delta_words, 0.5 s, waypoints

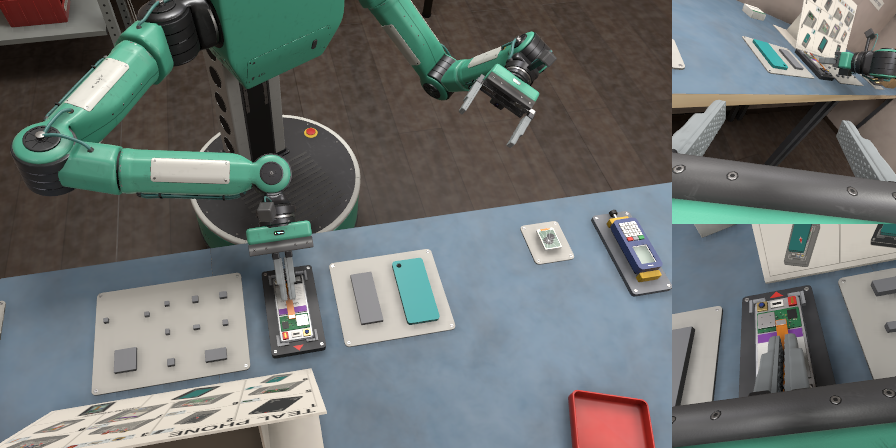R -70 895 468, 15 55 -82, -98 0 -18, 3. L 328 840 831, -52 19 -83, -83 -34 45, 110. Base. Camera 1755, 1 82 57, 100 -2 0

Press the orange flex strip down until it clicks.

R down 9 near 1 tipaway 0 open 3 L right 0 B500500500
